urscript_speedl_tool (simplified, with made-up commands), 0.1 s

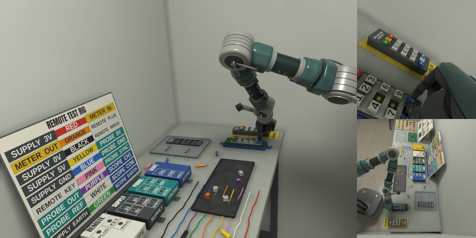R 318 521 1194, -7 99 14, 45 -9 89, 2, tips 16 34 124, 16 58 126, 7 45 63, -10 43 56, -22 42 51. Base. Camera 561, -3 32 95, 100 10 0

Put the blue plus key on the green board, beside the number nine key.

speedl(in_tool([0.000, 0.000, 0.000, 0.00, 0.00, 0.00]), a=5)
rq_move(245)
set_thumb([-0.002, -0.010, 0.000])
set_index([-0.001, 0.010, 0.001])
set_middle([0.000, 0.000, 0.000])
set_ring([0.000, 0.000, 0.000])
set_little([0.000, 0.000, 0.000])
set_base([0.000, 0.000, 0.00])
